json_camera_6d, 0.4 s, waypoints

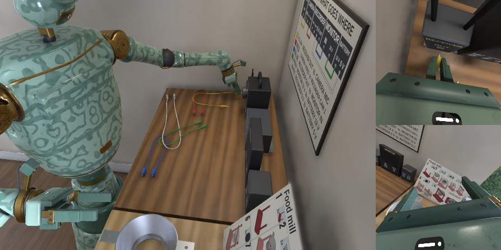R -186 168 546, 100 3 7, 7 0 -100, 110. L 275 -181 1409, 50 73 47, -17 61 -77, 11. Base. Camera 1632, -3 -78 -62
{"right": {"position": [-0.186, 0.168, 0.546], "rotation": [0.026, -1.000, 0.005, 0.071, -0.003, -0.997], "gripper": 0.110}, "left": {"position": [0.275, -0.181, 1.409], "rotation": [0.852, -0.307, -0.425, -0.166, 0.610, -0.774], "gripper": 0.011}, "base": [0.000, 0.000, 0.000]}

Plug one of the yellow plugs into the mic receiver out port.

{"right": {"position": [-0.185, 0.168, 0.546], "rotation": [0.026, -1.000, 0.005, 0.072, -0.003, -0.997], "gripper": 0.110}, "left": {"position": [0.282, -0.181, 1.408], "rotation": [0.852, -0.307, -0.424, -0.165, 0.611, -0.774], "gripper": 0.000}, "base": [0.000, 0.000, 0.000]}
